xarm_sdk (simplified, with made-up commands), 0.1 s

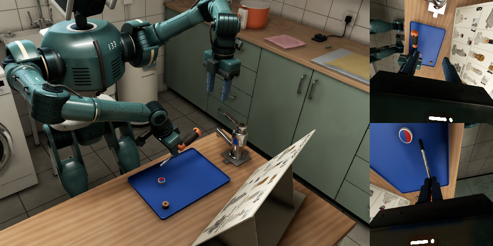R 418 119 85, 1 37 -93, -100 0 -1, 5. L 498 216 334, 0 -2 -100, 100 -1 0, 55. Base. Camera 1101 -419 821, -63 53 -57, 62 78 5
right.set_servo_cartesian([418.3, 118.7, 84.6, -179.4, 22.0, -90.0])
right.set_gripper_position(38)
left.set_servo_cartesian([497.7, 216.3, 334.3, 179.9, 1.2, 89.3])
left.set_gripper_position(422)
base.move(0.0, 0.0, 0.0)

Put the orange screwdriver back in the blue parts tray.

right.set_servo_cartesian([399.5, 95.1, 59.4, -179.5, 6.1, -90.1])
right.set_gripper_position(0)
left.set_servo_cartesian([497.7, 216.3, 334.4, 179.8, 1.2, 89.2])
